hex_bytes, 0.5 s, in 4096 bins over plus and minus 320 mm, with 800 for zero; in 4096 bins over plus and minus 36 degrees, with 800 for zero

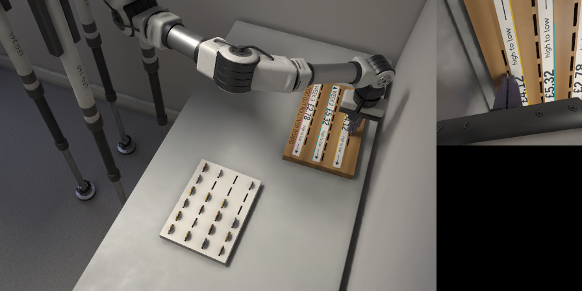R 392 931 740, 0 100 1, -94 0 35, 1. Base. Camera 978, 0 81 59, 100 0 0

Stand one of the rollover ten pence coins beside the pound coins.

8027FD82D800800800DB6800800800
